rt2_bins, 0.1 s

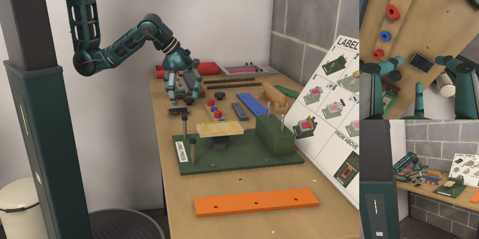R 263 -235 65, 3 -5 -100, -87 49 -5, 80, tips 0 -48 153, 41 24 152, -42 24 152. Base. Camera -360 -1042 412, 56 73 -39, 78 -62 -4

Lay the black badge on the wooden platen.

0 128 128 126 130 129 127 118 128 128 128 128 128 128 128 128 128 128 128 128
